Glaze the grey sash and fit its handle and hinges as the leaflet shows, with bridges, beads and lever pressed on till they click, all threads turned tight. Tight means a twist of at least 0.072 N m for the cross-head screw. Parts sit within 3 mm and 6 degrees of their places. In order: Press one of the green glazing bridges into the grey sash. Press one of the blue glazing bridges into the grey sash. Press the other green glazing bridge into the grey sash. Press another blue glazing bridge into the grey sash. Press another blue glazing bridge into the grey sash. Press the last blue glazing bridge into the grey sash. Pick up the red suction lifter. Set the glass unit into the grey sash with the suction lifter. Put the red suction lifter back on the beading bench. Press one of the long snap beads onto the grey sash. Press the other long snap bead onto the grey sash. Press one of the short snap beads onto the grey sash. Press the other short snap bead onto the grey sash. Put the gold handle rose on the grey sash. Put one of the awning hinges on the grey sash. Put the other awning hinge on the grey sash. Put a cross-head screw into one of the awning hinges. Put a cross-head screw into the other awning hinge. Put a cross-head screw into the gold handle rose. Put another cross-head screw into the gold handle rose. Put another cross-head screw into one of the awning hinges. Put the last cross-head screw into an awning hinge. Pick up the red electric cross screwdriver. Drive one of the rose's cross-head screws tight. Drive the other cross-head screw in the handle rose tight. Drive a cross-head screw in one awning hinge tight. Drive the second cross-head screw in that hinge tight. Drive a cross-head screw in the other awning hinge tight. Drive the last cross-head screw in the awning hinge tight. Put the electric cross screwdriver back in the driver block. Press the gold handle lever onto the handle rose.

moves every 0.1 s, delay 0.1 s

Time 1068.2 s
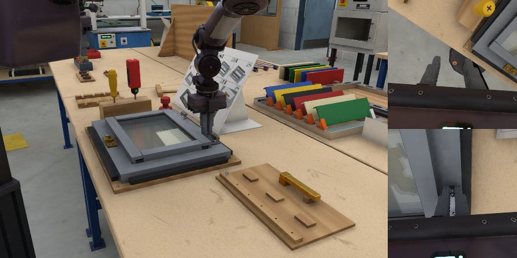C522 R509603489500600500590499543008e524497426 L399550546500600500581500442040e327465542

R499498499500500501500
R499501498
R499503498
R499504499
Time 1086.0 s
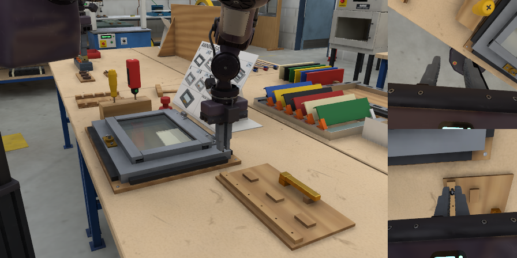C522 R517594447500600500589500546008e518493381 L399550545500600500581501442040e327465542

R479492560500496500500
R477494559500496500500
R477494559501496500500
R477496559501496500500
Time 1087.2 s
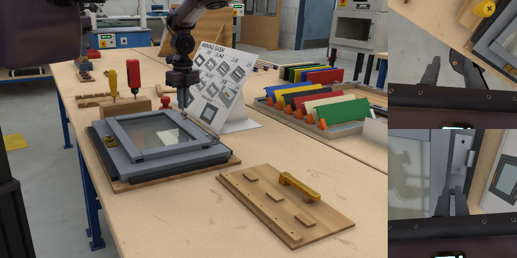C522 R488593528499600499578501563008e508496462 L399550546500600500581501442040e327466542

R490507528501498500500
R496512514
R500512504
hold
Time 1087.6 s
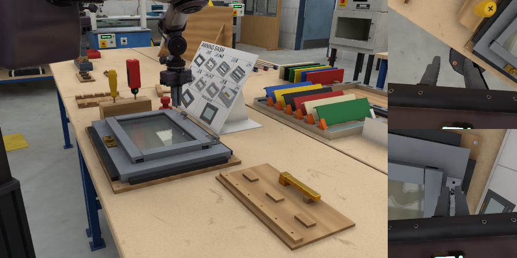C522 R483597542500600499576500565008e495499474 L398551546500600500581500442040e327466542

hold
hold
hold
hold
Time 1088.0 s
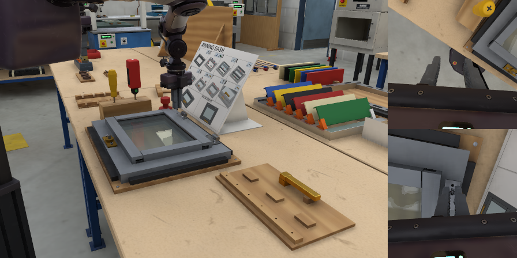C522 R483599542500600500576500565008e494500474 L399550546500600500581500442040e327466542

hold
R501499496
hold
R501499497
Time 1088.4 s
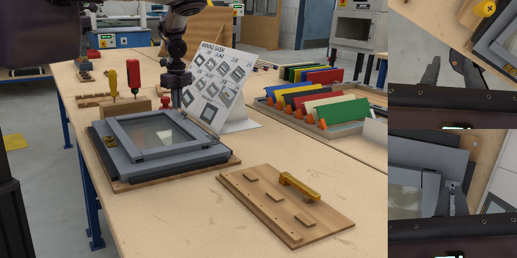C522 R483599542500600500576500565008e495500474 L398551546500600500581500442040e327466542

hold
hold
hold
R499501499
R498503501
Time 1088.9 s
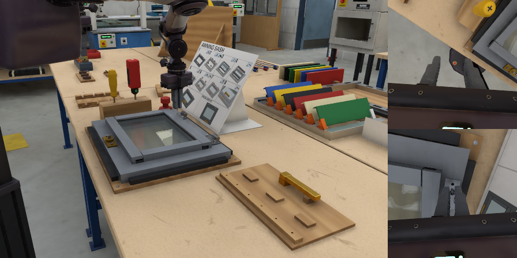C522 R484598542500600500576500565008e495500474 L398551546500600500581500442040e327466542

R498504501
R500504499
R500504498
R500504498
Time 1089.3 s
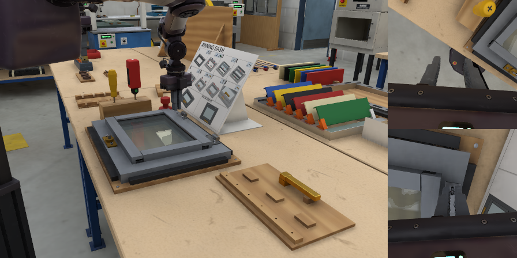C522 R483600543500600500576500565008e493501475 L398551546500600500581500442040e327466542

R500505498
R500505498
R500504498
R500504498
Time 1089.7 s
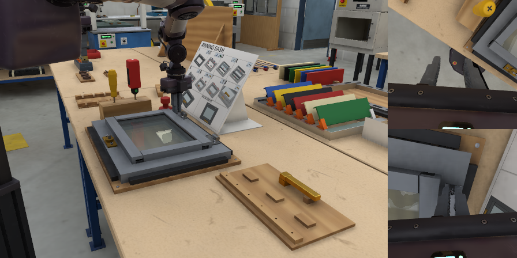C522 R483603543500600500576500565008e492503475 L398551546500600500581500442040e327466542

R500499498
hold
hold
hold
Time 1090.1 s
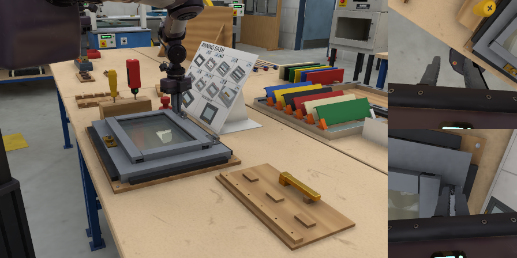C522 R483603543500600500576500565008e492503475 L398551546500600500581500442040e327466542

hold
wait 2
R500498498
R500498497499500501500
hold
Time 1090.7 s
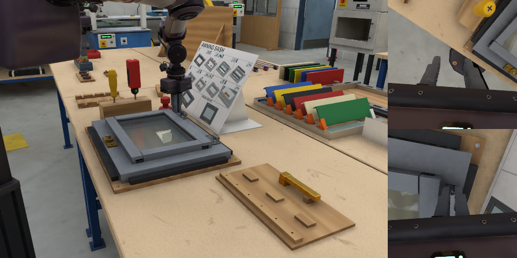C522 R483603543500600500576500565008e493503475 L398551546500600500581500442040e327466542

R500502498
R500503498
R500499498
hold
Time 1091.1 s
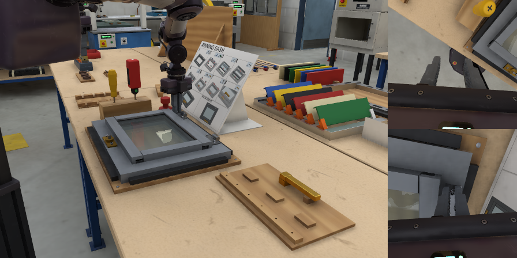C522 R483603542499600499576501565008e492503476 L398550546500600500581500442040e327466542

hold
hold
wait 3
R501498498501500500500
R501498499
